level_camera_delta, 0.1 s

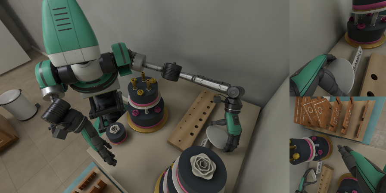R -134 454 246, 91 34 24, -19 85 -50, 29, tips 56 104 74, 27 143 96, 4 153 102, -18 145 97, -40 120 88. L 269 642 327, -39 92 1, -24 -11 96, 96, tips 14 18 119, 21 -111 121, 4 -111 123, -12 -109 120, -28 -104 102. Base. Camera 678, -8 71 70, 99 11 0

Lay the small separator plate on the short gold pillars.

R500500500500500500499t500500499m500500500r500500500l499502497 L500496500500500500500t499493502i499509503m500508501r500501501l500499500 B500500500
